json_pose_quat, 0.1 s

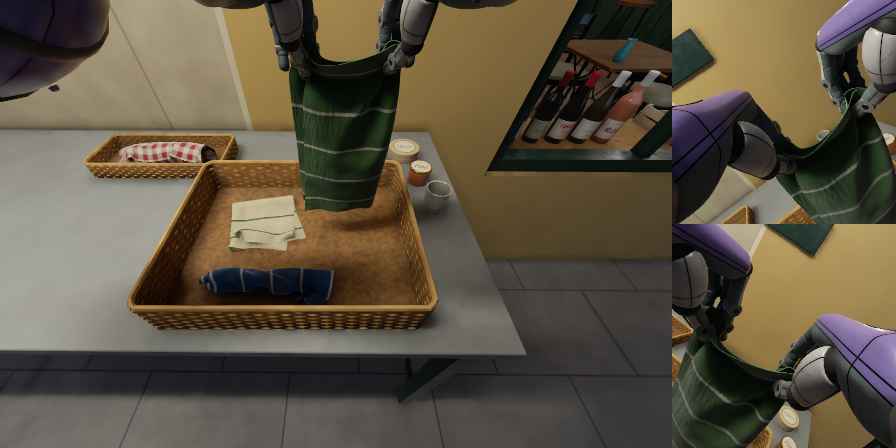R 530 -66 358, 38 15 -91, 90 19 40, 0, tips 16 43 122, 21 57 125, 4 55 124, -13 53 122. L 531 38 358, 38 -15 -91, -89 20 -40, 0, tips 16 -41 125, 22 -54 127, 4 -50 126, -12 -45 120. Base. Head 0 49. Camera 178 0 464, 66 0 -75, 0 -100 0
{"right": {"position": [0.530, -0.066, 0.358], "rotation": [0.104, 0.609, 0.766, 0.179], "gripper": 0.000, "thumb": [0.016, 0.043, 0.122], "index": [0.021, 0.057, 0.125], "middle": [0.004, 0.055, 0.124], "ring": [-0.013, 0.053, 0.122]}, "left": {"position": [0.531, 0.038, 0.358], "rotation": [0.105, -0.607, 0.767, -0.179], "gripper": 0.000, "thumb": [0.016, -0.041, 0.125], "index": [0.022, -0.054, 0.127], "middle": [0.004, -0.050, 0.126], "ring": [-0.012, -0.045, 0.120]}, "base": [0.000, 0.000, 0.000], "head": [0.001, 0.850]}

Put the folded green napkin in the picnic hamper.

{"right": {"position": [0.517, -0.073, 0.339], "rotation": [0.103, 0.610, 0.765, 0.177], "thumb": [0.016, 0.050, 0.119], "index": [0.020, 0.050, 0.122], "middle": [0.004, 0.054, 0.124]}, "left": {"position": [0.519, 0.032, 0.340], "rotation": [0.103, -0.606, 0.768, -0.179], "thumb": [0.017, -0.059, 0.118], "index": [0.020, -0.041, 0.122], "middle": [0.005, -0.044, 0.123], "ring": [-0.012, -0.046, 0.121]}, "head": [0.002, 0.849]}
